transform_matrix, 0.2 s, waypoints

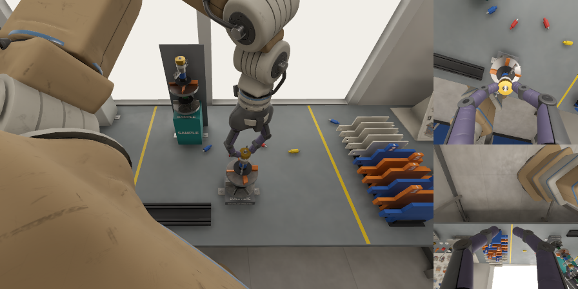R 352 -299 312, 18 18 -97, -71 70 0, 24, tips 0 -21 146, 0 20 147. L 332 245 208, 0 0 -100, 92 -38 0, 20, tips 0 18 145, 0 -19 146. Base. Head 48 50. Camera 70 56 609, 43 48 -77, 74 -67 0
right matrix: -0.679 -0.711 0.181 0.352 -0.688 0.703 0.180 -0.299 -0.255 -0.003 -0.967 0.312; gripper: 0.024; thumb: 0.000 -0.021 0.146; index: 0.000 0.020 0.147
left matrix: 0.380 0.925 -0.004 0.332 0.925 -0.380 0.000 0.245 -0.002 -0.004 -1.000 0.208; gripper: 0.020; thumb: 0.000 0.018 0.145; index: 0.000 -0.019 0.146
base: 0.000 0.000 0.000
head: 0.837 0.872

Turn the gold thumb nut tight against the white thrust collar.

right matrix: -0.679 -0.711 0.181 0.352 -0.688 0.703 0.179 -0.299 -0.255 -0.002 -0.967 0.312
left matrix: 0.613 0.790 0.000 0.330 0.790 -0.613 -0.005 0.245 -0.004 0.003 -1.000 0.209; gripper: 0.005; thumb: 0.000 -0.013 0.129; index: 0.000 0.023 0.120
